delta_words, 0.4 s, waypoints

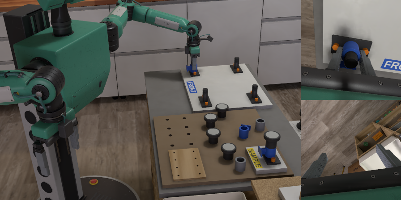R -261 611 830, 0 100 0, 46 0 89, 110. L 184 885 1962, 0 100 0, 6 0 -100, 37. Base. Camera 942, -3 48 88, 100 5 0

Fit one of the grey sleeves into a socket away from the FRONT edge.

R right 0 L right 4 up 77 near 9 open 25 B500500500
